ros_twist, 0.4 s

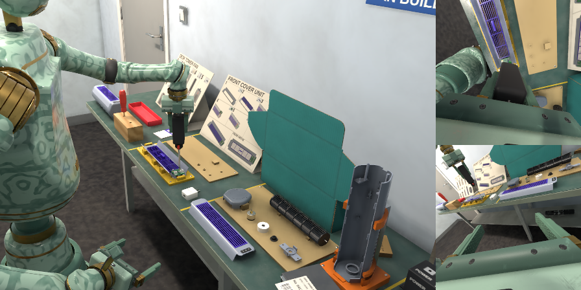R 295 -255 74, 66 71 -25, 68 -71 -20, 110. L 482 247 195, 0 0 -100, 97 -22 0, 42. Base. Camera 279 -1115 814, 22 87 -44, 97 -24 2

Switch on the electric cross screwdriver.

right_twist: {linear: {x: 0.000, y: 0.000, z: 0.000}, angular: {x: 0.00, y: 0.00, z: 0.00}}
right_gripper: {position: 0.110}
left_twist: {linear: {x: 0.000, y: 0.001, z: -0.001}, angular: {x: 0.00, y: 0.00, z: 0.00}}
left_gripper: {position: 0.032}
cmd_vel: {linear: {x: 0.000, y: 0.000}, angular: {z: 0.000}}
